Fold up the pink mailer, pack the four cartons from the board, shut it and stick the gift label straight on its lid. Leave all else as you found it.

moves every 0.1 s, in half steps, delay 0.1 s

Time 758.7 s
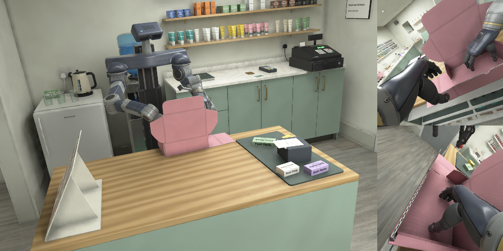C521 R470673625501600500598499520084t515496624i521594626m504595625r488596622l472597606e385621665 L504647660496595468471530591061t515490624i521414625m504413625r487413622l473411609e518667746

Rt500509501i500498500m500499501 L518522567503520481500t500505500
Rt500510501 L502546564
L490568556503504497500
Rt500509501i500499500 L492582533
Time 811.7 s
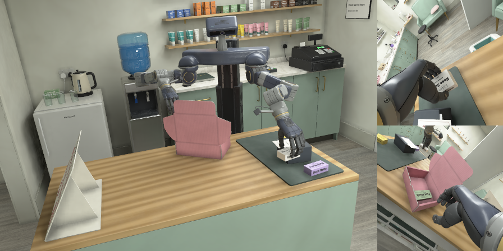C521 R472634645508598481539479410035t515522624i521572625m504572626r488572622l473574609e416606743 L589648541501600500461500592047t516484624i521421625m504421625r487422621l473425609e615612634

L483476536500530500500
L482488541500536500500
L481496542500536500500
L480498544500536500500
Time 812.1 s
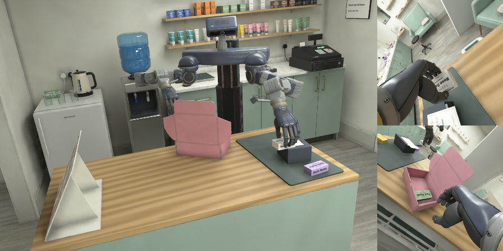C521 R472634645508598481539479410035t515522624i521572625m504572626r488572622l473574609e416606743 L586642548502600500482501598047t516484624i521421625m504421625r487422621l473425609e623611638

L478498545501538501500
L478498545501536501500
L478498545500536500500t499483497e523512516
L478498545500536500500e521512516
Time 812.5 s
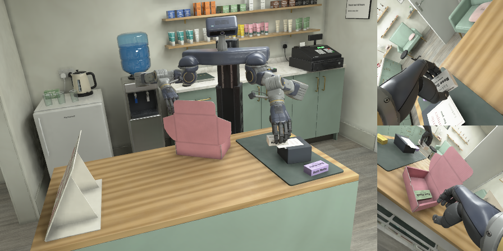C521 R472634645508598481539479410035t515522624i521572625m504572626r488572622l473574609e416606743 L581642557502600499510500600047t516484624i521421625m504421625r487422621l473425609e630616642

L478498545501536501500e518510513
L478498545501538501500
L480498544500538500500
L480498544500536500500
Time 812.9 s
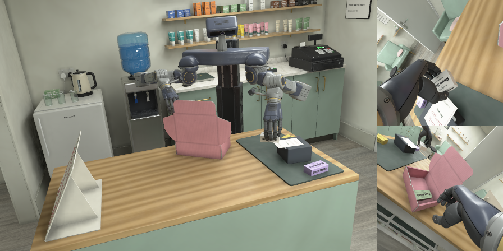C521 R472634645508598481539479410035t515522624i521572625m504572626r488572622l473574609e416606743 L576642567501600499538500593047t515483624i521421625m504421625r487422621l473425609e634618646

L478498545500536500500
L478498545500536500500
L478498542503536500500
L477498541503536500500
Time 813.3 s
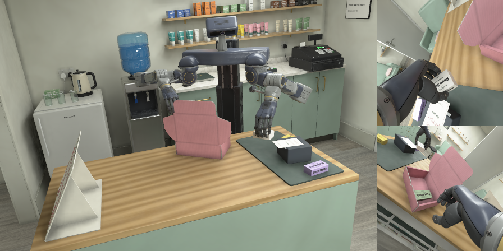C521 R472634645508598481539479410035t515522624i521572625m504572626r488572622l473574609e416606743 L571641576501600498562501579047t515483624i521421625m504421625r487422621l473425609e636622648

L474498541500536500500e499506501
L472500540500536500500e497504500
L472500537500536500500e491504495
L468500536501536501500e488504492
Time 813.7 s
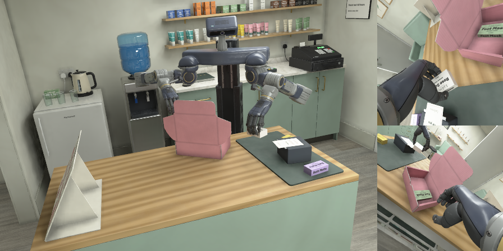C521 R472634645508598481539479410035t515522624i521572625m504572626r488572622l473574609e416606743 L565642584501600498581500559047t515483624i521421625m504421625r487422621l473425609e636623648

L460500539501536501500
L450502541500536500500
L441502541500538500500
L435502539500538500500
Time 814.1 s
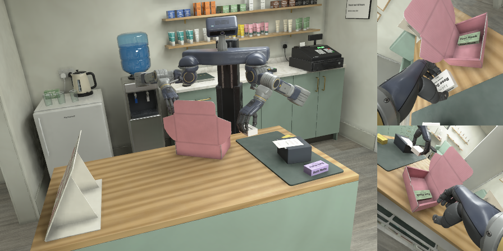C521 R472634645508598481539479410035t515522624i521572625m504572626r488572622l473574609e416606743 L556642592501600498594500534047t515483624i521421625m504421625r487422621l473425609e632625646

L432502533500536500500
L429504531500536500500e450492471
L428504529500536500500e449490473
L428504529500536500500e445492474
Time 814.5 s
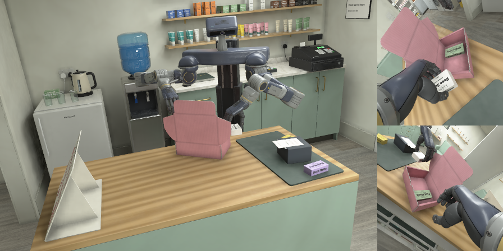C521 R472634645508598481539479410035t515522624i521572625m504572626r488572622l473574609e416606743 L541643600500600498600500505047t515483624i521421625m504421625r487422621l473425609e623624640

L428504529501536501500
L429504528501536501500
L431504529499536501500
L434502529499532501500
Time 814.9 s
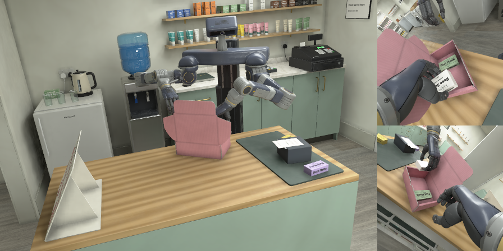C521 R472634645508598481539479410035t515522624i521572625m504572626r488572622l473574609e416606743 L525645605500600499597500478047t515483624i521421625m504421625r487422621l473425609e609623635

L460500518499520501500
hold
L503498503500500500500
hold
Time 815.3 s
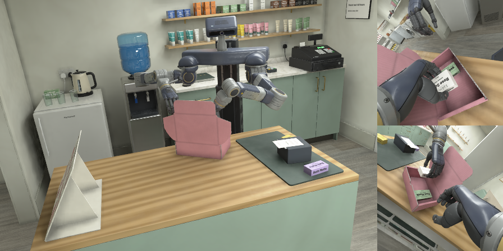C521 R472634645508598481539479410035t515522624i521572625m504572626r488572622l473574609e416606743 L515645609499600498593500462047t515483624i521421625m504421625r487422621l473425609e600622633

L503504500
L503530500e506508503
L501558501
L503568503
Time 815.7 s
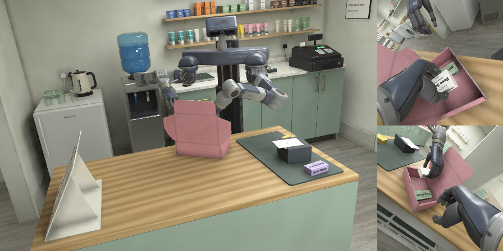C521 R472634645508598481539479411035t515522624i521572625m504572626r488572622l473574609e416606743 L515648609499600498593500462047t515483624i521421625m504421625r487422621l473425609e601623633

L503568503
L501562501
L501554501
L501544501
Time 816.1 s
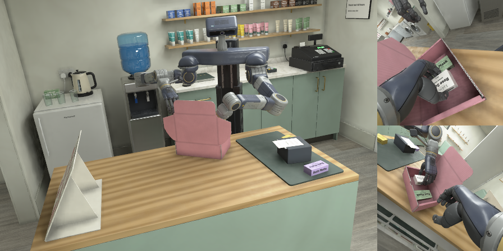C521 R472634645508598481539479410035t515522624i521572625m504572626r488572622l473574609e416606743 L515663609499600499593500462047t515483624i521421625m504421625r487422621l473425609e602631636

L503532503t499487498i500507499r501502500e502510504
L501516501t500496500i500502500m500501500r500501500
Lt500501500i500499500m500499500r500499500l500499500
Lt500502500i500498500m500498500r500498500l500497500
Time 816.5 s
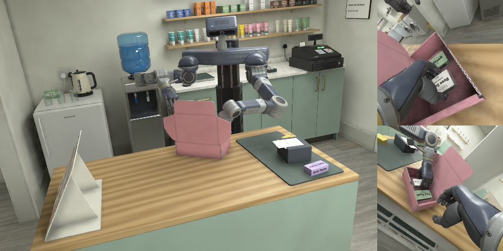C521 R472634645508598481539479410035t515522624i521572625m504572626r488572622l473574609e416606743 L515671609499600498593500462048t515484624i521421625m504421625r488422622l473425609e602634637

Lt500503500i500497500m500496500r500496500l500496500
Lt500504500i500496500m500495500r500495500l500495500
Lt500506500i500496500r500495500l500491500
Lt500504500l500494501
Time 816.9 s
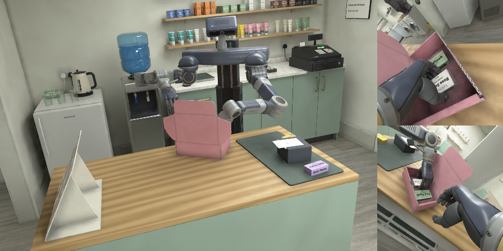C521 R472634645508598481539479410035t515522624i521572625m504572626r488572622l473574609e416606743 L515671609499600498593500462056t515488625i521417625m504416625r487417622l473420609e602634637

hold
Ll500498500
hold
hold
L503468503
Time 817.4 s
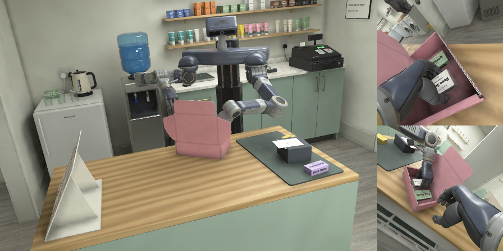C521 R472634645508598481539479410035t515522624i521572625m504572626r488572622l473574609e416606743 L515671609499600498593500462061t515491625i521415625m504415625r487415622l473413609e602634637

L503434503
L501412501
L504402501500498500500t500504500i500495500m500495500r500495500l500498500e495448482
L515408498500494500500t500507500i500493500m500493500r500493500l500496499e506452487
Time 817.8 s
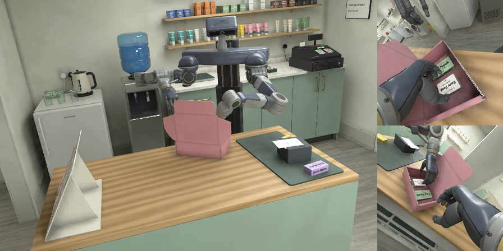C521 R472634645508598481539479410035t515522624i521572625m504572626r488572622l473574609e416606743 L515656609499600498593500463061t515491625i521415625m504415625r487415622l473413609e602629635

L532426491500486500500e519462493
L551456482500476500500l500496499
L567480477500466500500l500498499
L574494475500464500500
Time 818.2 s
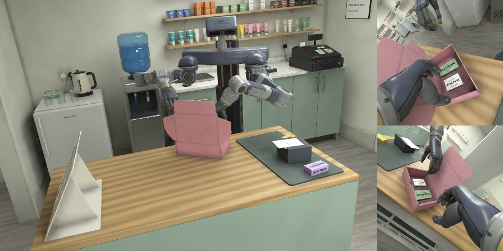C521 R472634645508598481539479411035t515522624i521572625m504572626r488572622l473574609e416606743 L524643606499600498597500476074t515498625i521409625m504408625r487408622l472407608e607621634

L575498474500464500500l500499500e563506522
L575498474500462500500
L575496476500462500500
L574496475500464500500
